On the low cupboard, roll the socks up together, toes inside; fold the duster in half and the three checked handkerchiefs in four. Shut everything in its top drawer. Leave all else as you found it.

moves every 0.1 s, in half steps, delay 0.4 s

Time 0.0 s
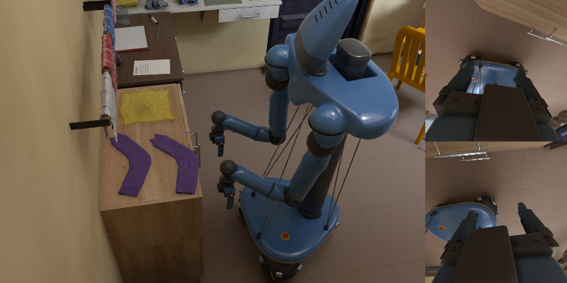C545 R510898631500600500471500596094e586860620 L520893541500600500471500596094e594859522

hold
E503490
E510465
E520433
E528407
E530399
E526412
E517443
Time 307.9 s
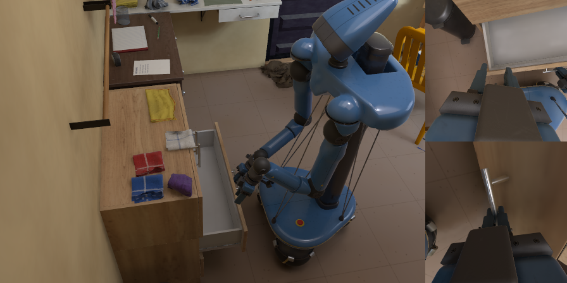C545 R534942610443582490420442485012e627862659 L532875529460591492513514598040e622865539

R528502505
hold
hold
R522502504
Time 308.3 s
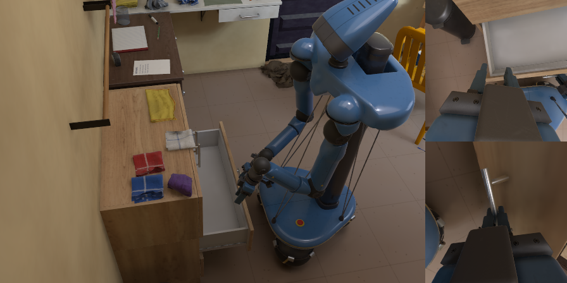C545 R542942611443581490420442485012e630861664 L532875529460591492513514598040e622865539

R531502506
R528502505
hold
hold
R520502504
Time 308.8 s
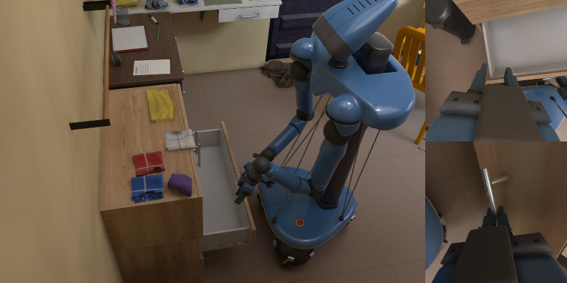C545 R545942612443582490420442485012e631860667 L532875529460591492513514598040e622865539

R529502506
R528502505
hold
hold
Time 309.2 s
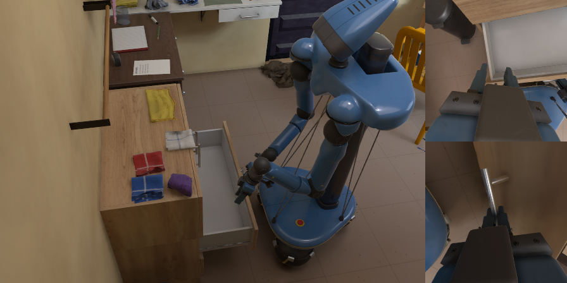C545 R547942612443582490420442485012e632859669 L532875529460591492513514598040e622865539

hold
R520502504
R529502506
R526502505
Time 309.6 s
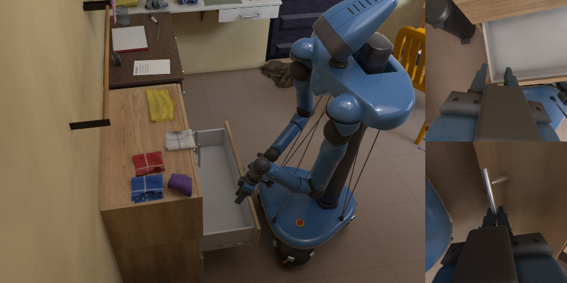C545 R550942613443582490420442485012e632858671 L532875529460591492513514598040e622865539

hold
hold
R508502502498500498518
hold
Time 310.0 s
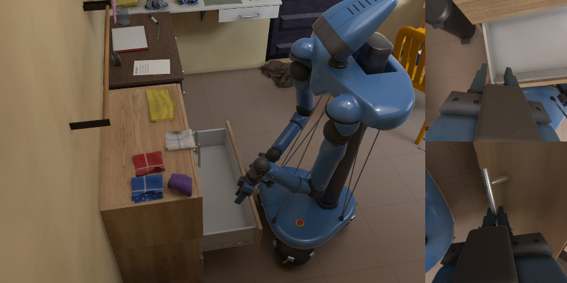C545 R553942613443582490420442485012e632858673 L532875529460591492513514598040e622865539

hold
hold
R502498498
hold
hold
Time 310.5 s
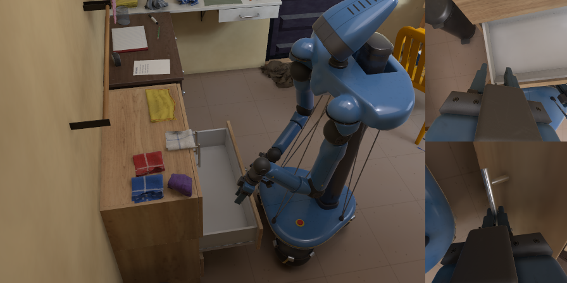C545 R553943613443582490420442485014e632858674 L532875529460591492513514598040e622865539

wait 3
R502498500
R512486502
R522474504
R526468505
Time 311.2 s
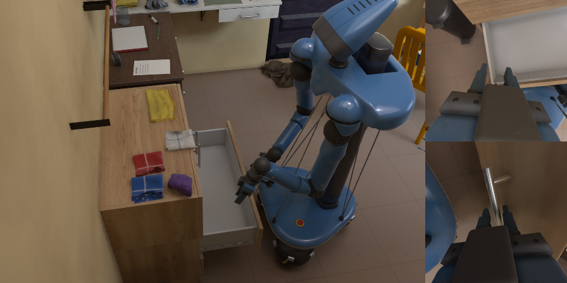C545 R554943613444582490419443486030e632857674 L532875529460591492513514598040e622865539

R522464504
R519458510496510497500
R514450513491522494500
R510442520487528491500
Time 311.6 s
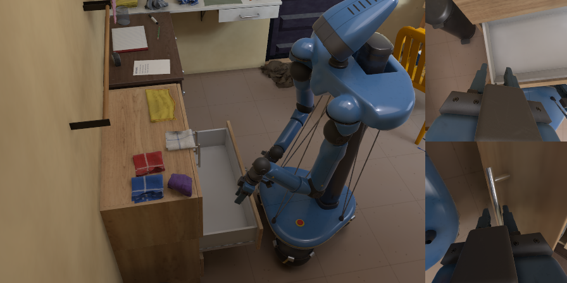C545 R557940614444582490419443486030e632856678 L532875529460591492513514598040e622865539

R509440526487532491500
R507442530487532491500
R502448531487532491515
R499456528487532491500
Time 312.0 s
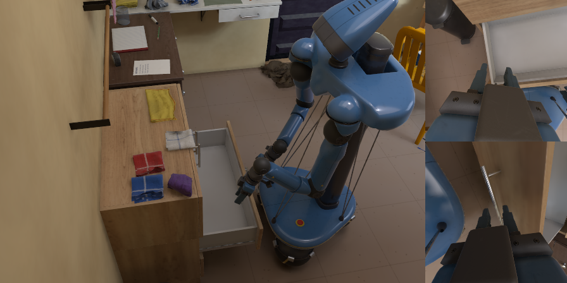C545 R561928616445583492417445497030e633853684 L532875529460591492513514598040e622865539

R495462526487530491500
R492468523487530491500
R490470522487532491500
R488472522487532491500
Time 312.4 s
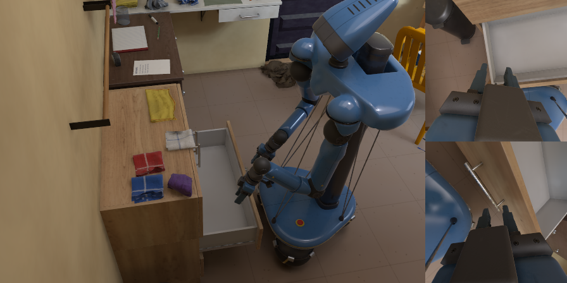C545 R562916623450586496415452523030e640849686 L532875529460591492513514598040e622865539

R487474524488530490500
R485476524488530490500
R483478523487532491500
R483482523489532492500
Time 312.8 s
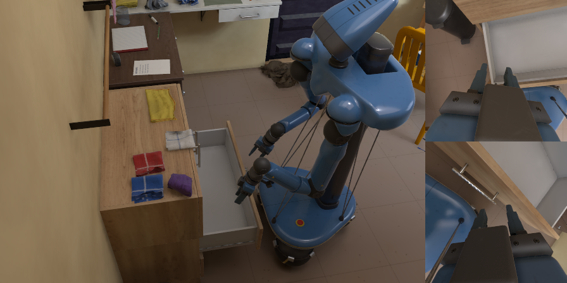C545 R561909628455589499421461547045e649849679 L532875529460591492513514598040e622865539

R481484523489532492500
R479486523487532491500
R477486524487530491500
R475486526487530491500
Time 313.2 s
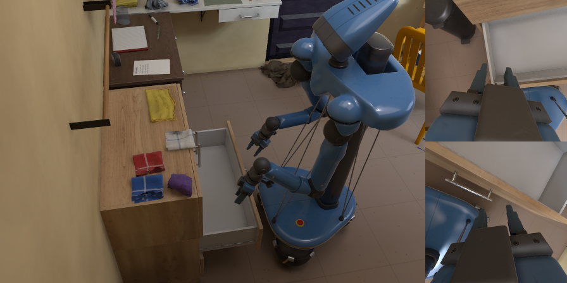C545 R557904633462592500433472569045e654851666 L532875529460591492513514598040e622865539

R471488525488532490500
R467492522488532490500
R463492523487530491500
R461494525487530491500
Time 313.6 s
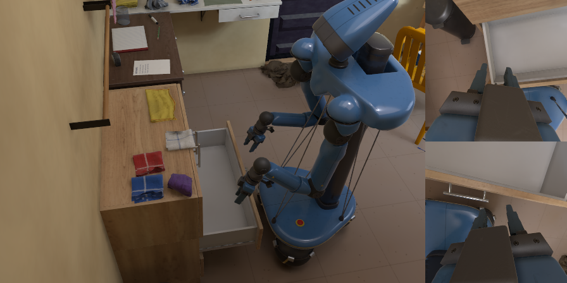C545 R553901638467594499447482583045e650855654 L532875529460591492513514598040e622865539

R461494523489530492500
R475496514493518495500
hold
R500500500
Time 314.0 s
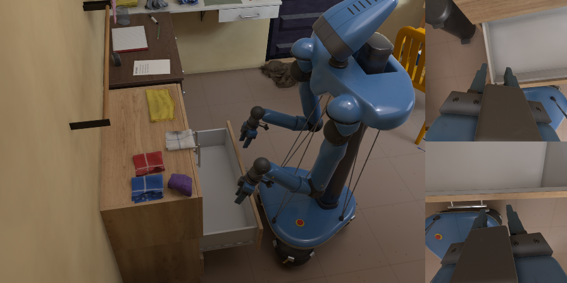C545 R545899644474597496471496596045e640860646 L532875529460591492513514598040e622865539

hold
hold
R500496500 L500494500
R500486500e500486500 L500486500e500486500
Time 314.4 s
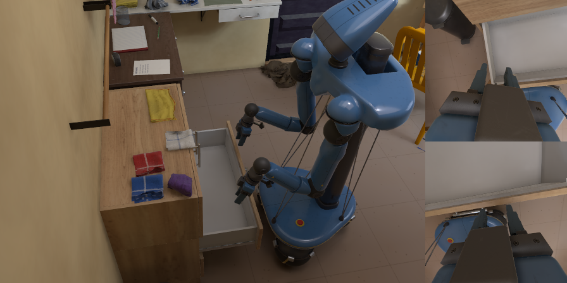C545 R541898646477597495481501598045e631863644 L532875529460591492513514598040e622865539

R500476500e502472500 L500476500e502474500
R500468500e502464500 L500468500e502464500
R502460500e500462500 L500460500e500462500
R500452500e498460502 L500452500e496460499
R500450500e496460501 L500450500e496460499
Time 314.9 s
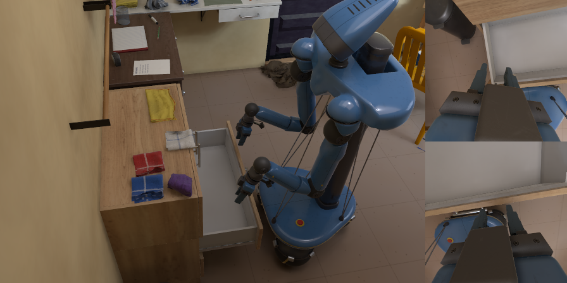C545 R541897646477597495481501598045e631862644 L532873529460591492513514598040e622864539

R500454500e498460502 L500454500e496460499
R500458500e500460500 L500458500e500460500
R500458500e500460500 L500460500e500460500
R500462500e500460500 L500462500e502460500
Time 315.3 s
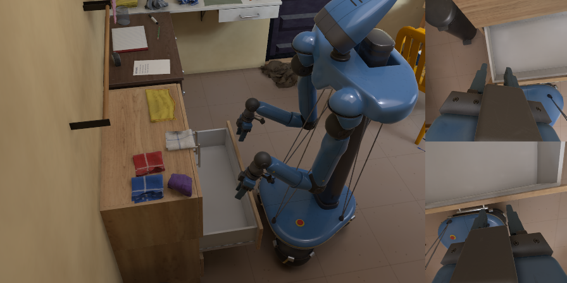C545 R541889646477597495481501598045e631853644 L532866529460591492513514598040e622856539

R500462500e500460500 L500462500e502460500
R500458500e500460500 L500458500e500460500
R500458500e500460500 L500460500e500460500
R500462500e502460500 L500462500e502460500
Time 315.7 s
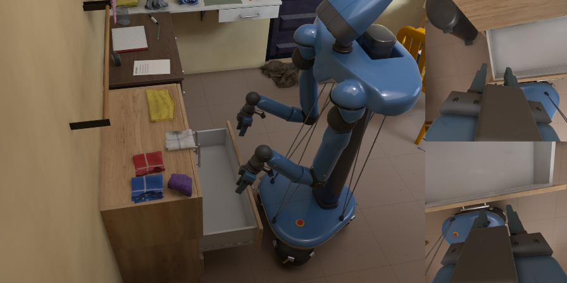C545 R541879646477597495481501598045e630844644 L532856529460591492513514598040e621847539

R500462500e502460500 L500460498e502460500
R500458500e500460500 L500458498e500460500
R500460500e500460500 L500460500e502460500
R500460500e500460500 L500460502e502460500
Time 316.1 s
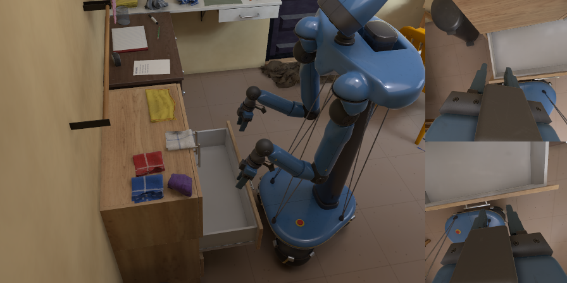C545 R541870646477597495481501598045e630835644 L532847529460591492513514598040e621838539

R502460500e502460500 L500460500e500460500
R500460500e500460500 L500460500e500460500
R500460500e500460500 L500460500e500460500
R500458500e500460500 L500458500e500460500
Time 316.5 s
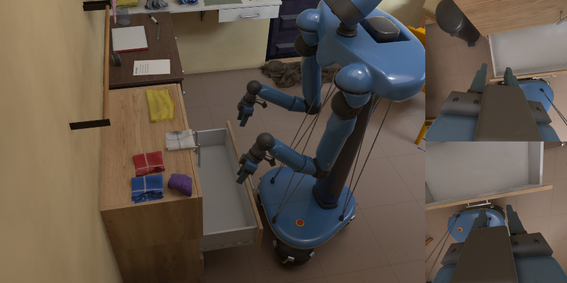C545 R541861646477597495481501598045e630826644 L532838528460591492513514598040e621829539

R500460500e500460500 L500460500e502460500
R500460500e500460500 L500460500e502460500
R500460500e500460500 L502460500e502460500
R500464500e502460500 L502464500e504460501
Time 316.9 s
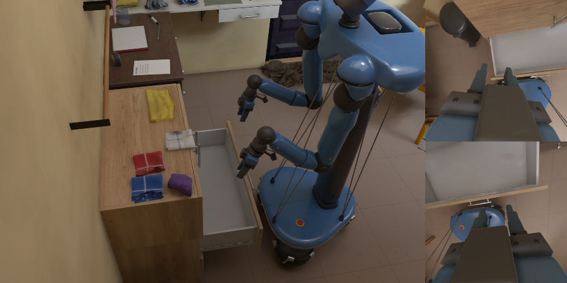C545 R541852646477597495481501598045e630817644 L532829529460591492513514598040e621820539

R500472500e504458501 L500474500e508460502
R502484500e504472501 L500484500e506474501
Re502490500 L500492500e502490500
R500498500
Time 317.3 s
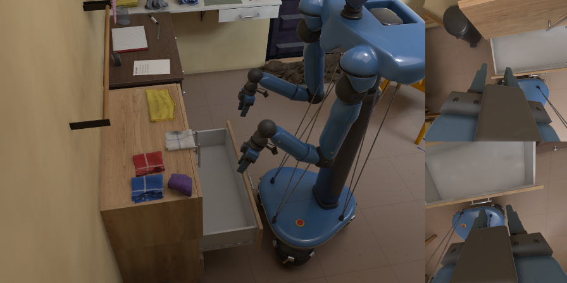C545 R541842646477597495481501598045e630809644 L532819529460591492513514598040e621811539

hold
hold
hold
B502499500
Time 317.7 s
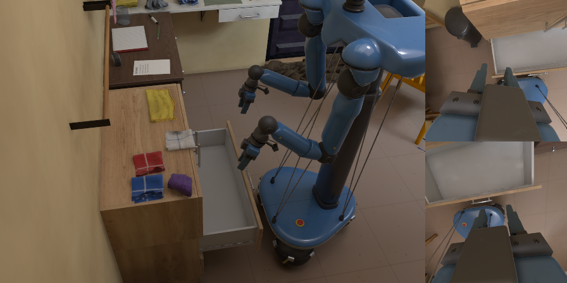C545 R541839646477597495481501598045e631802644 L532815529460591492513514598040e622805539

R500498500 B507497500
B515493500
B523489499
B530485499
B535483499
B537482499
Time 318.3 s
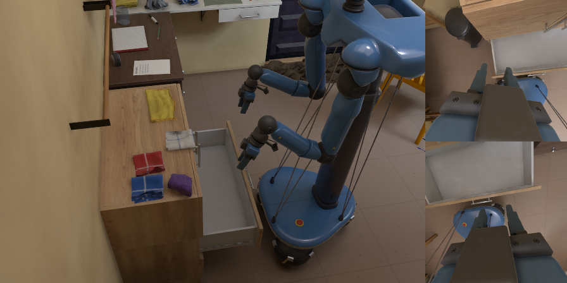C545 R540838647477597495481501598045e630803644 L531815529460591492513514598040e621805539

B537482499
B535483499
B532485499
B527488499
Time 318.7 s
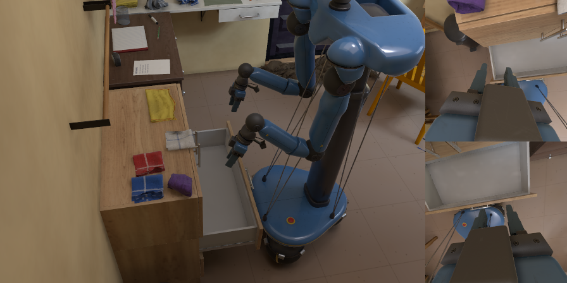C545 R526838651477597495481501598045e617803648 L518815533460591492513514598040e608805543

B520491499
B512494499
hold
hold
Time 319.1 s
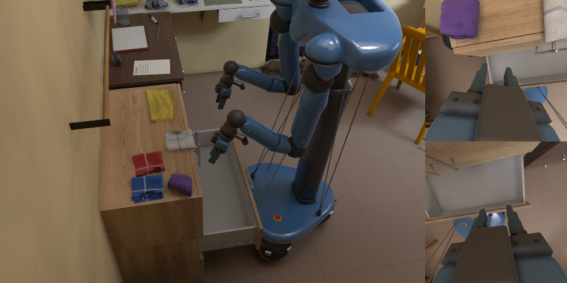C545 R509839656477597495482501598045e600803652 L500815538460591492514514598040e590805548

hold
hold
hold
L491502502500498500510 B500500500
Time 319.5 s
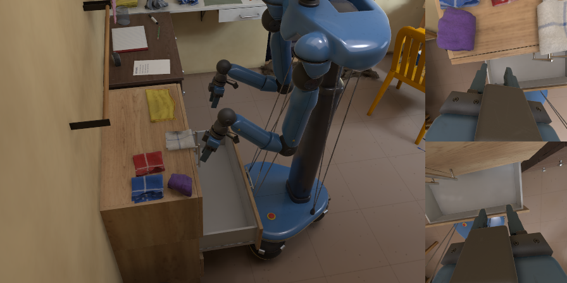C545 R502839658477597495482501598045e593803654 L493815540460591492514514598040e584805549

L465500514503492496500
L436500525505484495500
L424500529505480493500
L422502528505480493500
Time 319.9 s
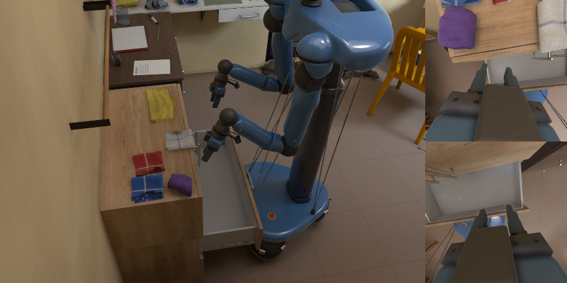C545 R504838657477597495482501598045e594803654 L494815540460591493514514598040e584805549

L424502529507480493500
L428502526507480495500
L431502522505480495500
L431502520505482495500
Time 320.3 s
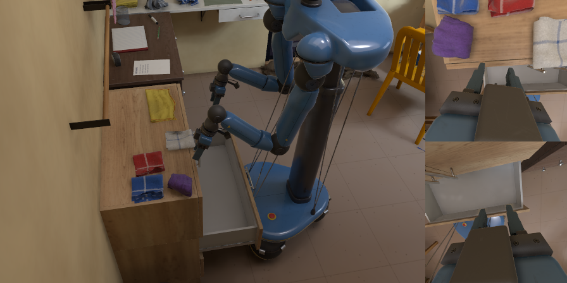C545 R504838657477597495482501598045e594803654 L485815543463593491506512599050e571803550

L434504518505486493500
L436506519505490493500
L438506517503494492500
L440508516501498492500
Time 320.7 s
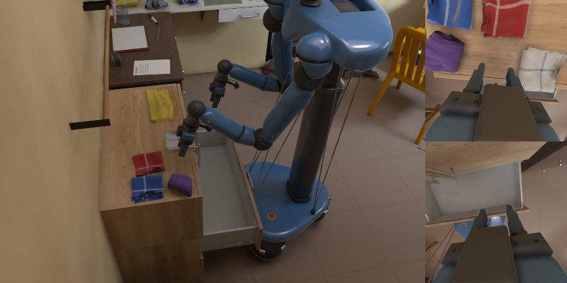C545 R503838657477597495482501598045e594803654 L466816550471595490489507599050e554798552

L441510514502500490500
L443514512502500490500
L443516510501500492500
L445518510503500492500
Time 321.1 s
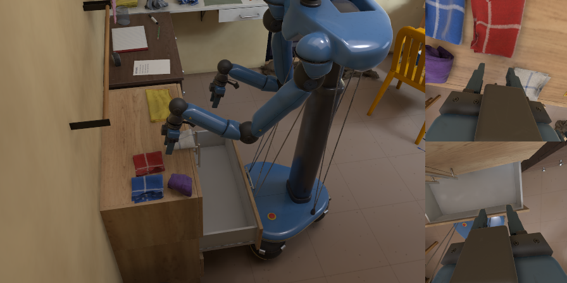C545 R503838657477597495482501598045e594803654 L451818554477597491481505598050e539790553

L448518509503500492500
L452516506501502492500
L473510501501502494500
L492502499
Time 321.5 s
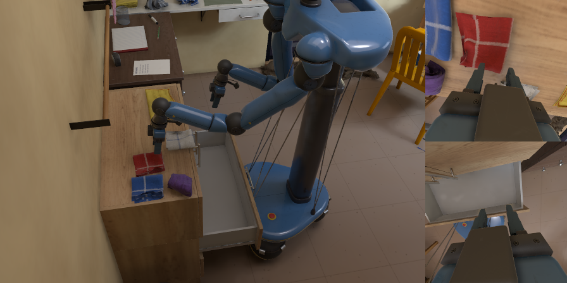C545 R503838657477597495482501598045e594803654 L438821556485599492481505598050e526778555

hold
hold
L502516500
L502530500
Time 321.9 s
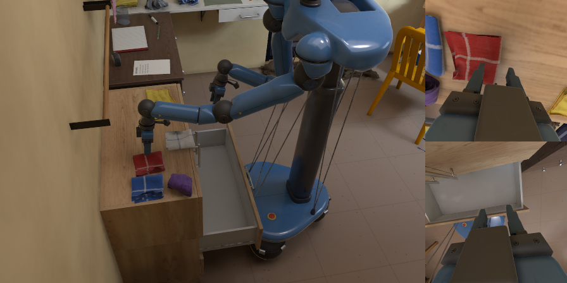C545 R503838657477597495482501598045e594803654 L429824558491599494482505598050e514763556

L504530501
L502522500500498502500
L502516500
L500512500
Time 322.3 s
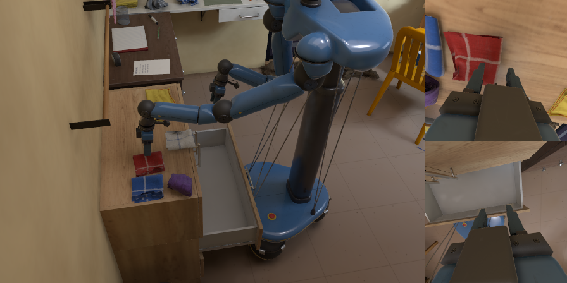C545 R504838657477597495482501598045e594803654 L429826558491599494482504598050e514763555

L500510500
L500508500
hold
hold
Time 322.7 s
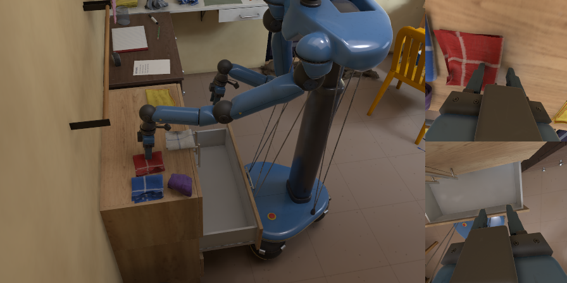C545 R503838657477597495482501598045e594803654 L429831558490599493481505598050e514764555

L500504500500500500494
hold
hold
hold
L500504498498500500494
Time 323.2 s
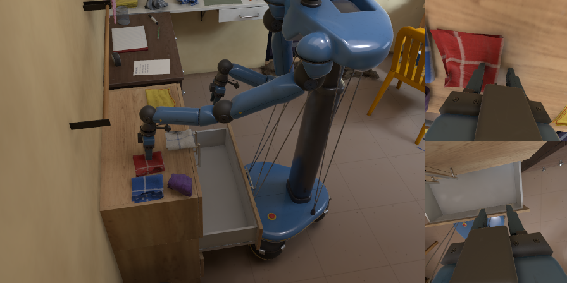C545 R504838657477597495482501598045e594803654 L429832558490599494481504598050e514764555

L501504494
L501504492500500500494
L504504491498500500500
L503504492498500500495
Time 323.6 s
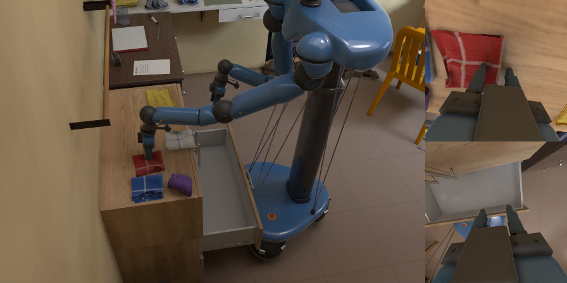C545 R504838657477597495482501598045e594803654 L429832558490599494481504598044e514764556

L503504492498500500500
L503504492498500500493
L501504492498500498500
L501504494498500498494
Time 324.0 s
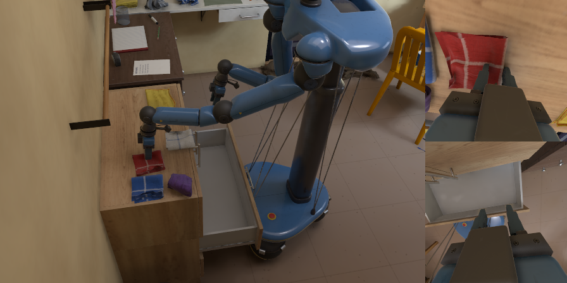C545 R504838657477597495482501598045e594803654 L429832557490599493481505598033e514764555

L503504492496500499500
L503504492498500500492
L503504492498500500492
L503504492500500500494
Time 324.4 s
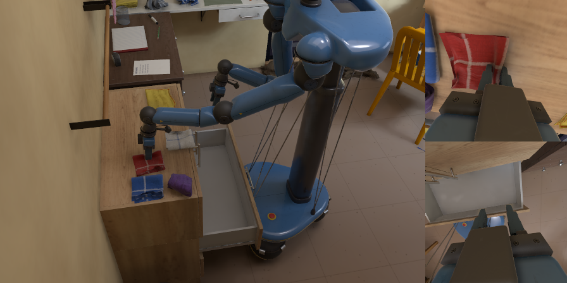C545 R504838657477597495482501598045e594803654 L430832555491599491481507598021e514764555

L504502491500500500494
L502502490500500500494
hold
hold
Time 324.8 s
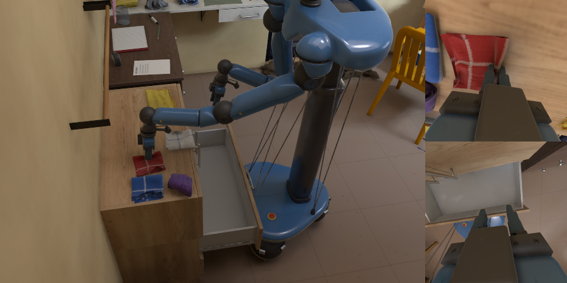C545 R504838657477597495482501598045e594803654 L430832554491599489481509598013e515764555

hold
hold
hold
L502496498504500499500
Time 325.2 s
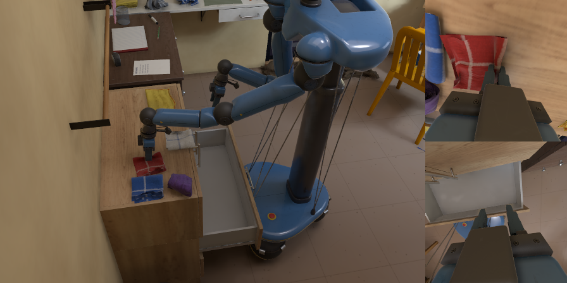C545 R503838657477597495482501598045e594803654 L430832552491599489481509598012e515765554

L502488498510502500500
L501480496512502502500
L501474494510502502500
L503470492506500501500
L504466491502500502500
L504462489499500504500
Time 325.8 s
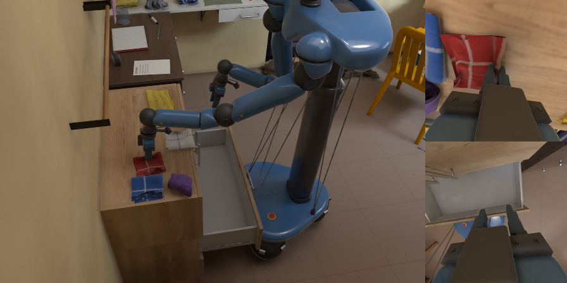C545 R503838657477597495482501598045e594803654 L431831552490599494482504598012e516766553

L505458485
L505458483500500502500
L505458485500500502500
L507460485
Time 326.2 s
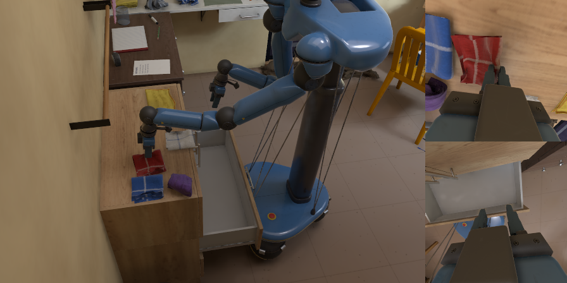C545 R503838657477597495482501598045e594803654 L431824550488599498482500598012e517769551

L509460485
L509460485
L511462484
L511462484
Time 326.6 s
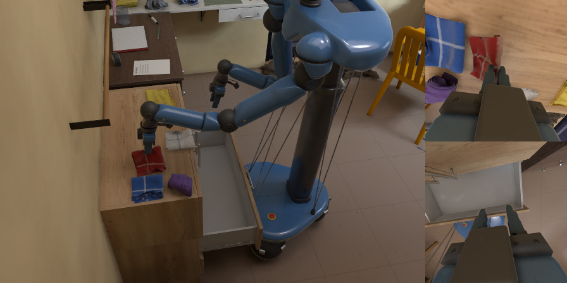C545 R503838657477597495482501598045e594803654 L432815547487599497482500598012e519770549

L511466486
L506478491
hold
hold
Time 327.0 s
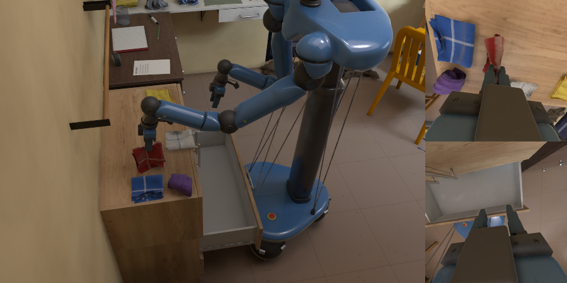C545 R503838657477597495482501598045e594803654 L434806543487599497482500598012e519770548

hold
hold
hold
hold
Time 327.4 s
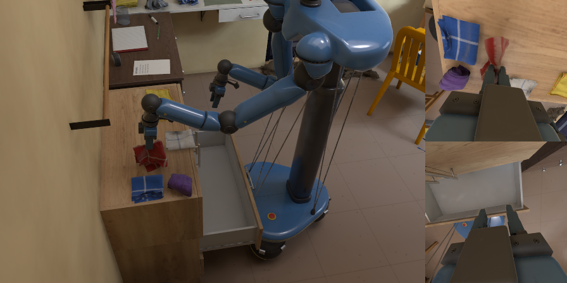C545 R503838657477597495482501598045e594803654 L435802542487599497482500598012e519770547

hold
hold
hold
hold
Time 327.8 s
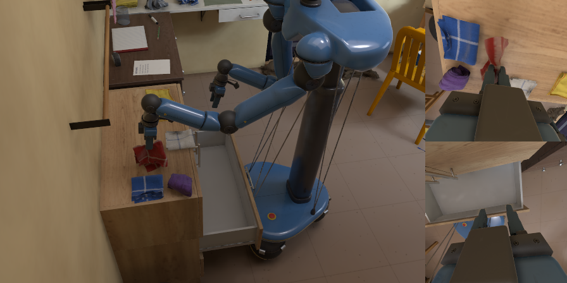C545 R503838657477597495482501598045e594803654 L435802542487599497482500598012e519770547

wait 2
L528496505499500506500
L555494510498500512500
L567496512497500514500
L567496512497500514500
L565496512497500514500
L563498513497500516500
L561498513497500516500
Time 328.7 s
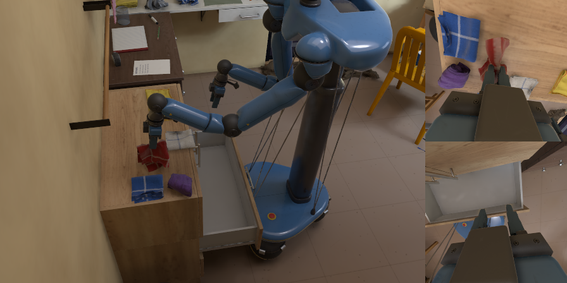C545 R503838657477597495482501598045e594803654 L439802542484599497482500598012e524777547

L561498511499500516500
L563498511499500514500
L565500512498500512500
L565502512499500508500
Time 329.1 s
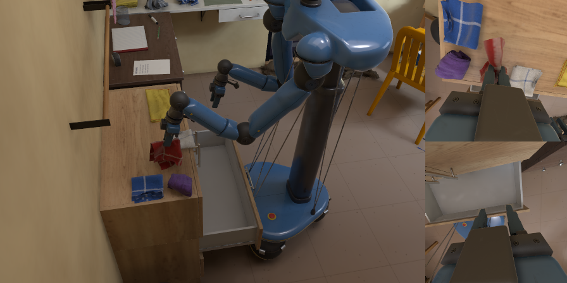C545 R503838657477597495482501598045e594803654 L455801545470595495482500598012e539789549

L563504511499500506500
L563504511497500506500
L565506512
L565508512500500502500
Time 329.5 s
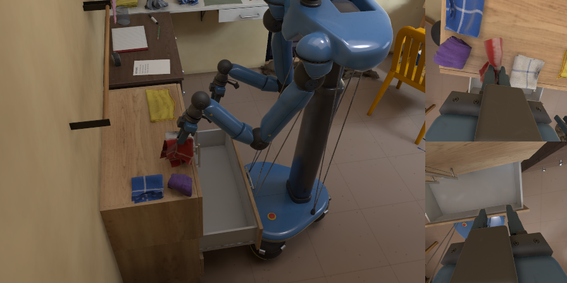C545 R503838657477597495482501598045e594803654 L469800548460591493482499598012e554798551

L565510512
L566516508500500498500
L564524506501500494500
L560530503502500490500
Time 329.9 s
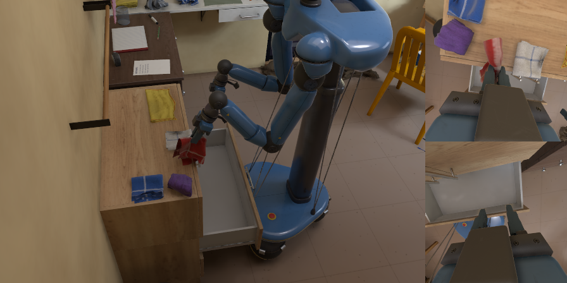C545 R503838657477597495482501598045e594803654 L483801551456589492482500598012e568803551

L555536498502500488500
L550544491503500486500
L547550486503500484500
L544554482503500482500
